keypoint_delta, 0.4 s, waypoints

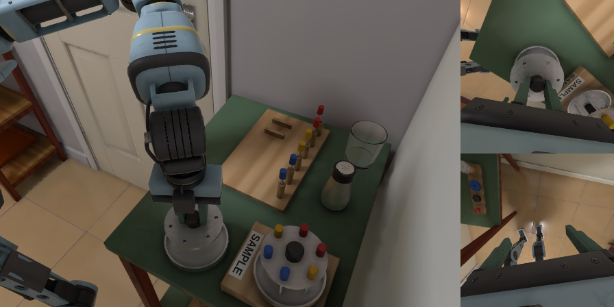R -199 708 75, 0 100 0, -10 0 -99, 110. L -75 533 347, 0 100 0, 100 -1 -6, 28. Base. Camera 1474, -1 73 69, 100 1 0

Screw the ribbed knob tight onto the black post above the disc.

R500500500 L500500500471500508527500493 B500500500
